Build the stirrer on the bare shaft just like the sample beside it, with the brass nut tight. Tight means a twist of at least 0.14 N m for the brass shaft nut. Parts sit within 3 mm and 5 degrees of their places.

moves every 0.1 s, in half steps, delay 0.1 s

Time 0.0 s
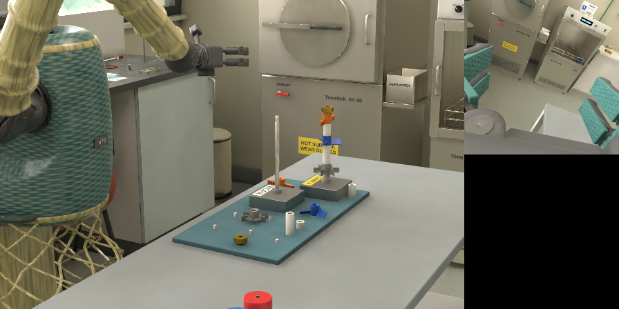C516 R497579770548515586588491452112e418505634

hold
R499500486500502500500
R498500462500508502500
R495500431499514504500
R494502407499518506500
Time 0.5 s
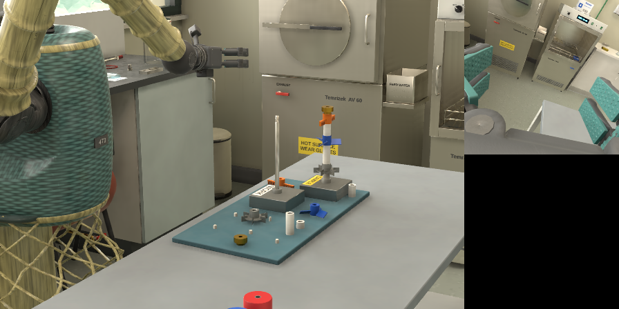C516 R496579764552516584586492449112e415504632

R495502395500522508500e413500448
R494502391498522509500
R493502393498522509500
R495502393498522509500
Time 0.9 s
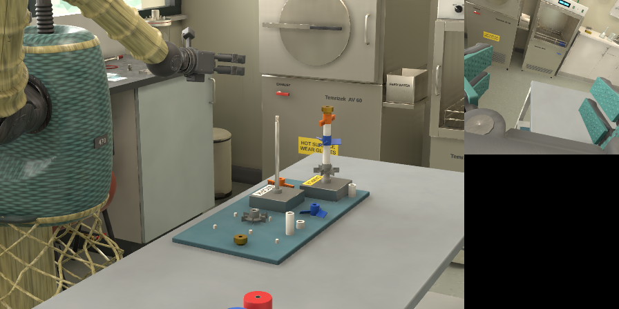C516 R495580744561519577578496438112e397504621

R495502393498522509500
R495502393498524509500e405508470
R494502391498524509500e407508476
R494502391498524509500e408506481
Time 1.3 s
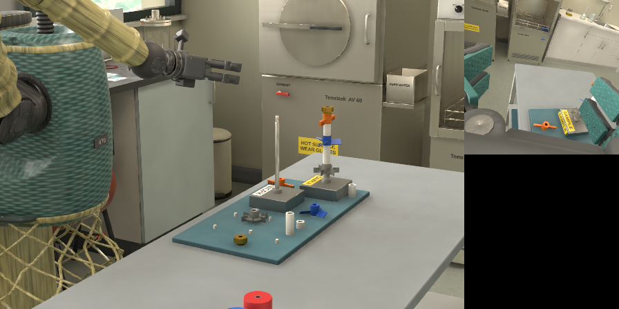C516 R493580718573524564566500425112e376507612

R495502393498522509500e412506489
R495502393498522509500e413506495
R494502391498524509500e416504502
R495502393497524507500
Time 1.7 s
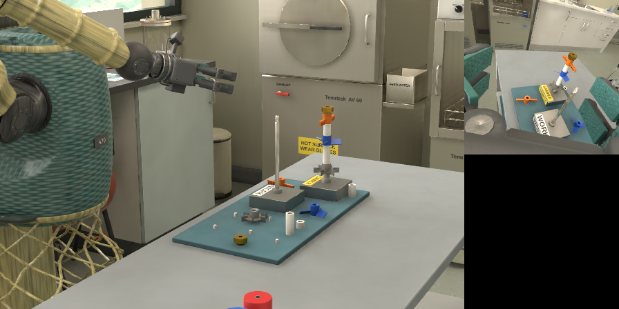C516 R492581694581528552553504415112e357510607

R497502413497520507500
R499500439499514504500e460510496
R501500467499508504500e479516488
R501500485
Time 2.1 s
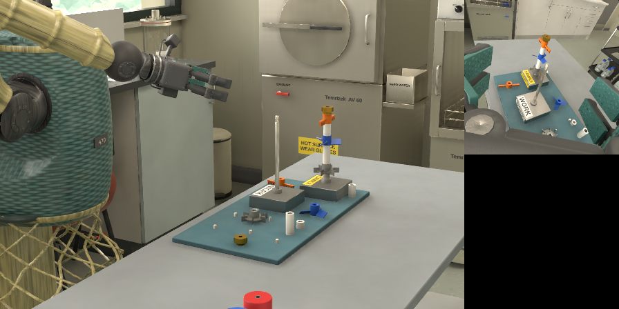C516 R491581679585531543543505410112e344513606

hold
hold
hold
hold
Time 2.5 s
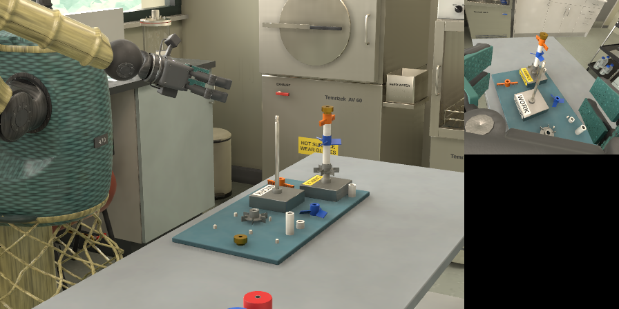C516 R491581677585533541542505409112e343514606

R512516491498496500494
R527532484497492503483
R537546473495488505500
R541550471493486506500
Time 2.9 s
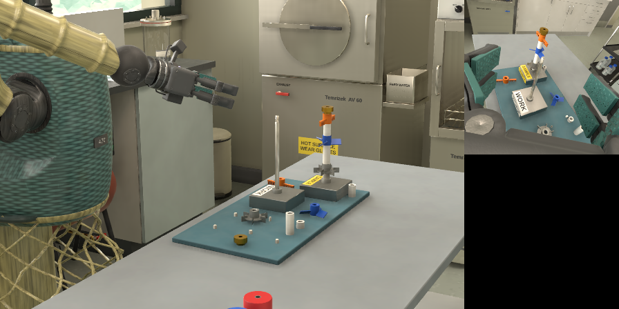C516 R495586675583534544545504411095e346518602

R541552471493486506490
R539550471493486506500e540592442
R539550471493486506500e537596445
R537548471495488505489e537588455
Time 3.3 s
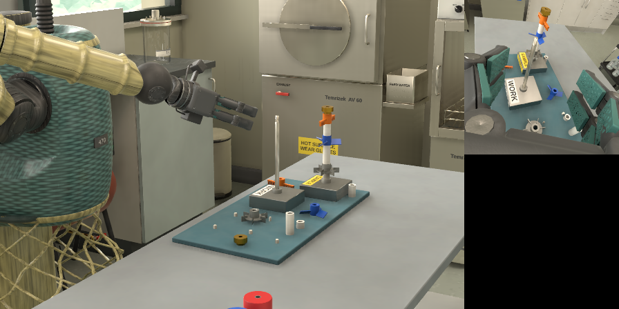C516 R502596669577540550554502416085e356535589

R539550471495488505500e541580464
R541552471493486506500e543572470
R542554468493484506489e546562478
R548562465492482508500
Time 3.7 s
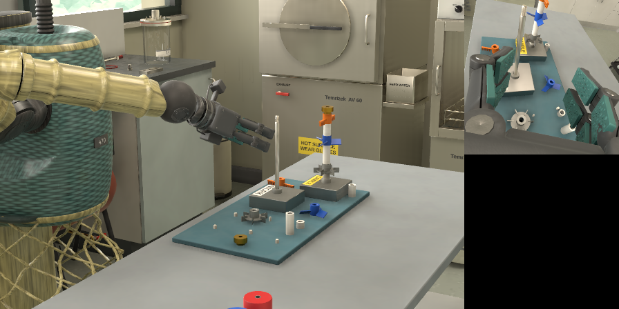C516 R512608661569546556563500422071e365553581

R553568464492482508488
R557572461492482508500
R556570459492482508489
R555568459490482508500
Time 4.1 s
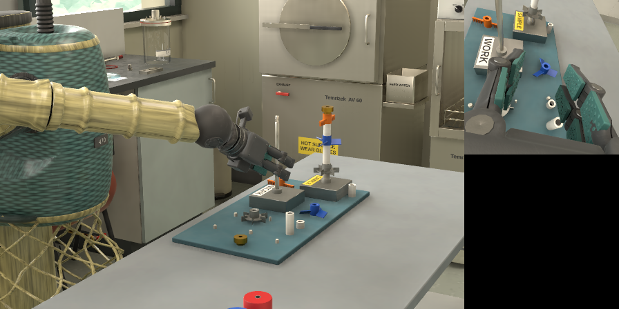C516 R523623653557554562574500432049e378566577

R550562464491484506495
R536546476493488504500
R520526487497494503500e525526501
R507508496e508520498
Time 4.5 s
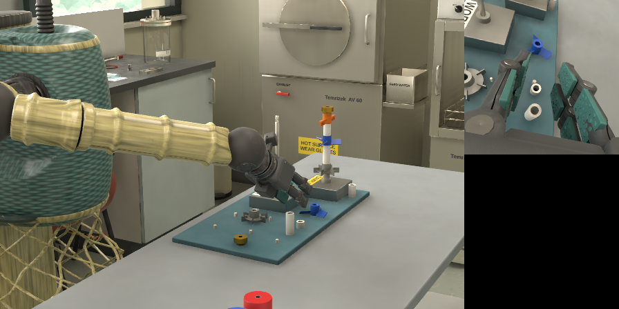C516 R532634646547560565581500441038e391574578

hold
hold
hold
hold
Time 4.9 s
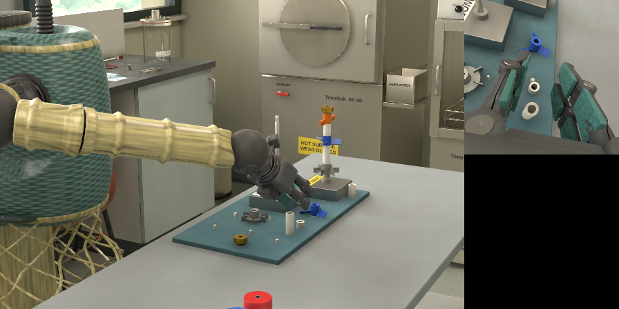C516 R533635645547560565581500441038e392576578

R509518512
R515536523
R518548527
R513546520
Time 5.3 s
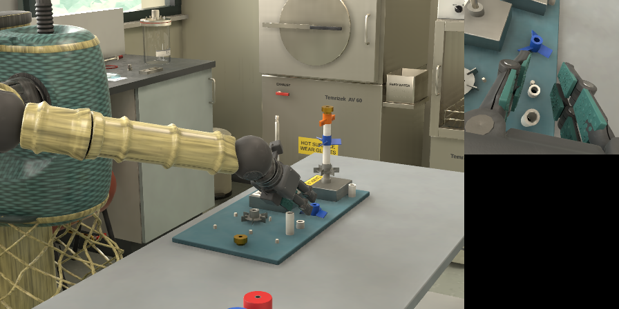C516 R535640648547560565581500441038e395578578

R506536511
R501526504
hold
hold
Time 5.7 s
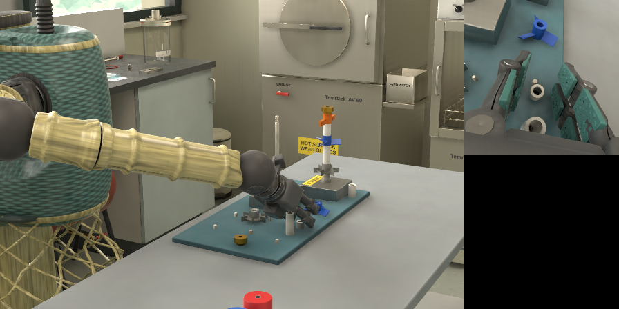C516 R537647650547560565581500441038e399581579

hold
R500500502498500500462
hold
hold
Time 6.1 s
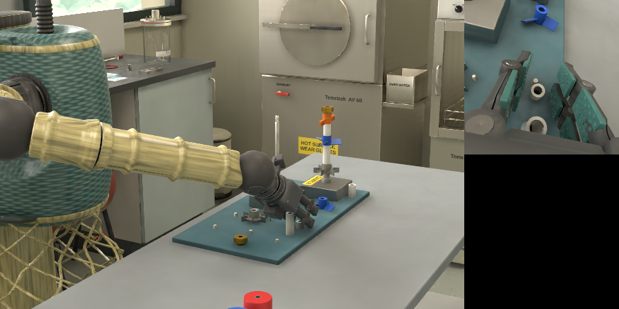C516 R537647650547560564581500441028e399581579

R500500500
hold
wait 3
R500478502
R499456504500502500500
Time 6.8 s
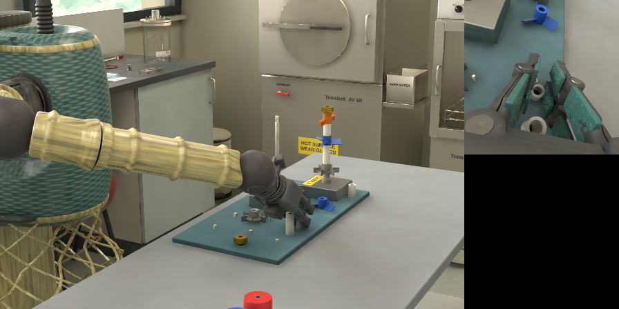C516 R537647650547560564581500441016e399581579

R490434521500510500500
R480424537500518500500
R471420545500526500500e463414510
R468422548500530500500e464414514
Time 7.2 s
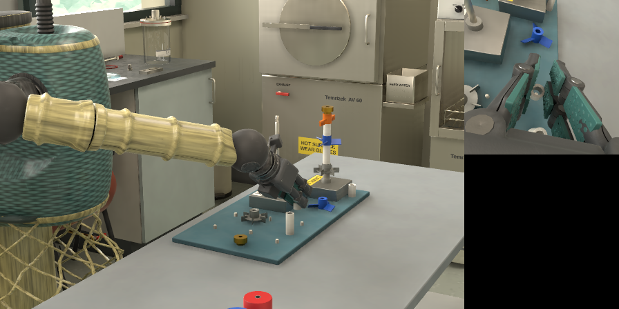C516 R534635654552560561576500435016e395571580

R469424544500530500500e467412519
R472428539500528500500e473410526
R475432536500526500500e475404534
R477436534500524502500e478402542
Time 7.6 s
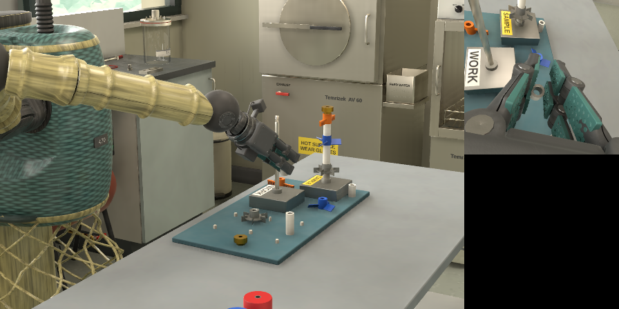C516 R528619663564560548560500420016e388552584

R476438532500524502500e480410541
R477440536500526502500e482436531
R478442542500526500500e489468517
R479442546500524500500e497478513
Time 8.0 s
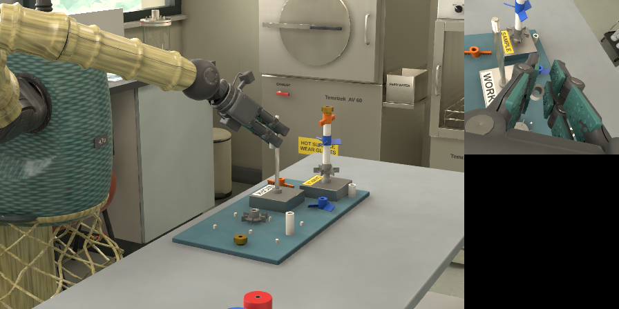C516 R523607670571560537546500411016e383534592

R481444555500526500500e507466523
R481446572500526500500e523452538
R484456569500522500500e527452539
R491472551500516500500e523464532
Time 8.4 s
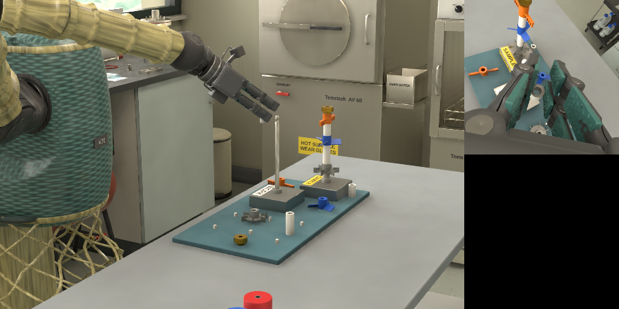C516 R518593683577560520526499403016e385527597

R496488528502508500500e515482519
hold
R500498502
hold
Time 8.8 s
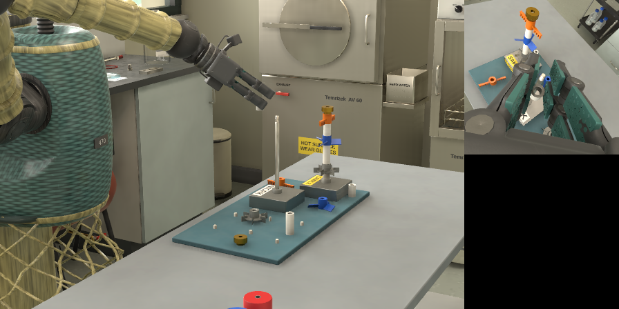C516 R516590690579560515518500402016e388521602

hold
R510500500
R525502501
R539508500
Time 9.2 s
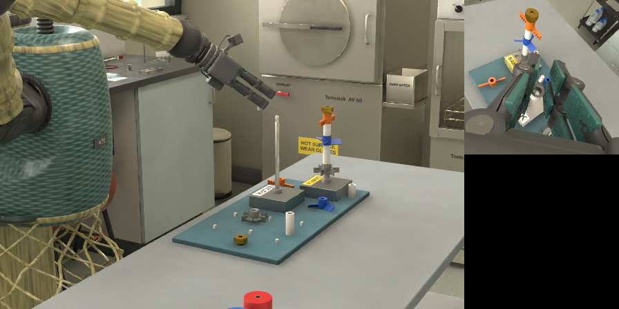C516 R518589690579560515519500402016e389521602

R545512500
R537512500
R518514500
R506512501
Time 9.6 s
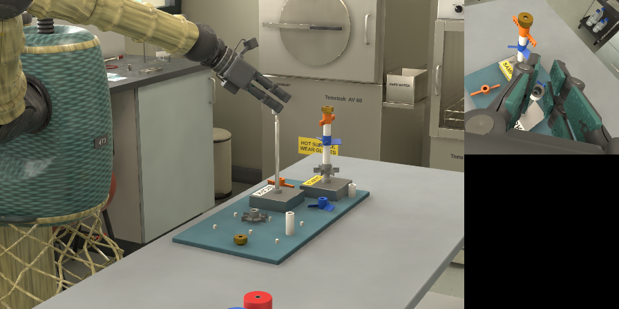C516 R526592690578560515519500402016e396522604

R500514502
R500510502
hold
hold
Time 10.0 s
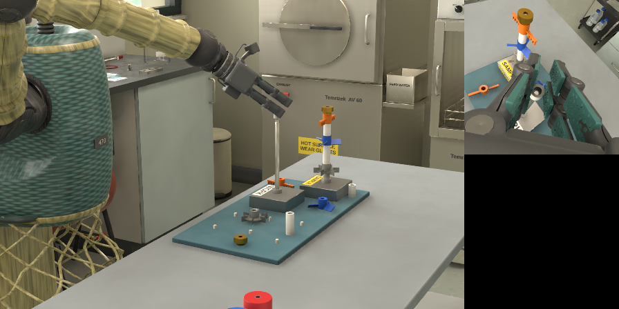C516 R527594690579560515519500402016e398523603

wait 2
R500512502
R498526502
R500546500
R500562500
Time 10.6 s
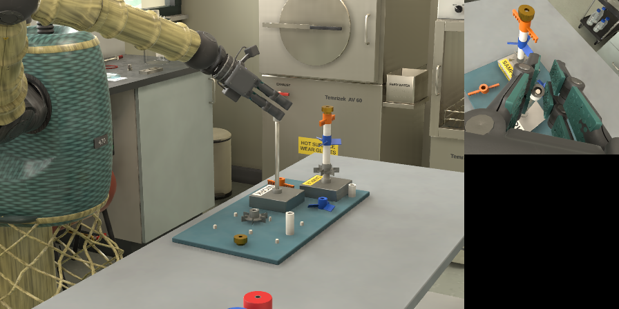C516 R527597690579560515519500402016e399525603

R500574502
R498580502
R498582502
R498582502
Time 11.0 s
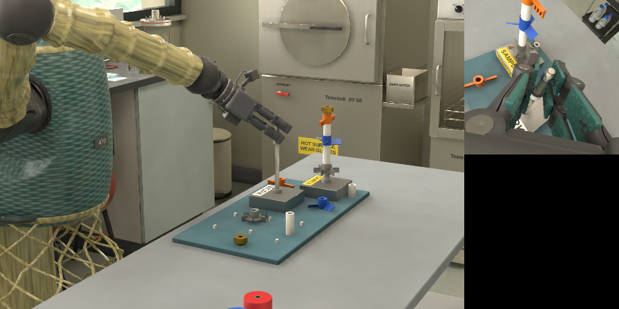C516 R527612690579560515518500402016e406534599

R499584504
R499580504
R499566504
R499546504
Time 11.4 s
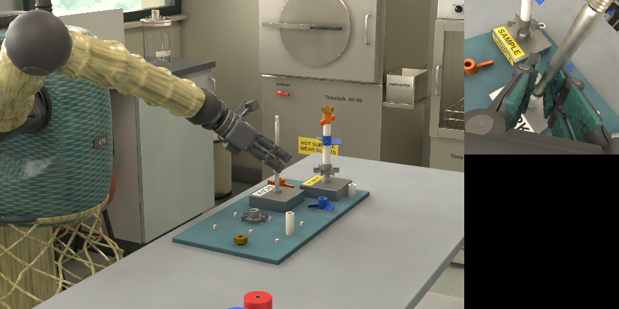C516 R527630690579560514518500402016e414548595

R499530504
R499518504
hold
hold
